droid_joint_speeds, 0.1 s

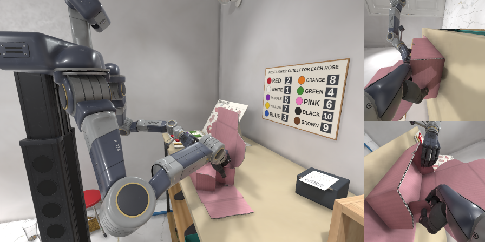R joints 57 46 -88 93 68 -44 -60, 524 -92 44, 47 8 -88, 18 97 18, 0, tips 17 35 106, 19 51 109, 7 46 62, -10 43 56, -22 42 51. L joints 79 39 -99 94 97 -41 -124, 499 120 44, 76 -26 -60, 19 97 -17, 3, tips 13 -40 122, 22 -58 123, 5 -59 125, -13 -61 120, -28 -58 109. Torso joints 567. Base. Camera 229 -733 414, 19 96 -21, 98 -20 -2

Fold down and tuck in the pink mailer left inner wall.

[0.00, 0.00, 0.00, 0.00, 0.00, 0.00, 0.00, 0.99, 0.000, -0.010, 0.001, -0.001, 0.014, 0.004, 0.000, 0.000, 0.000, 0.000, 0.000, 0.000, 0.000, 0.000, 0.000, 0.00, 0.00, 0.00, 0.00, 0.00, 0.00, 0.00, 1.00, 0.000, 0.000, 0.000, 0.000, 0.000, 0.000, 0.000, 0.000, 0.000, 0.000, 0.000, 0.000, 0.000, 0.000, 0.000, 0.000, 0.000, 0.000, 0.00]
